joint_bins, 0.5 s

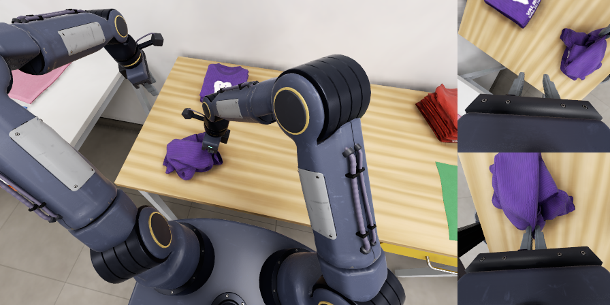R joints -48 60 -10 88 1 40 -48, 407 153 900, 0 16 -99, 100 -1 0, 5. L joints 32 22 21 89 -22 55 -67, 511 361 1041, 24 -10 -97, -86 -48 -16, 38. Torso joints 549. Base. Head 12 60. Camera 38 16 1546, 49 10 -87, 21 -98 0

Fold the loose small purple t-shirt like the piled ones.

131 98 133 126 128 153 125 0 139 130 134 125 142 130 109 89 128 128 128 128 128 128
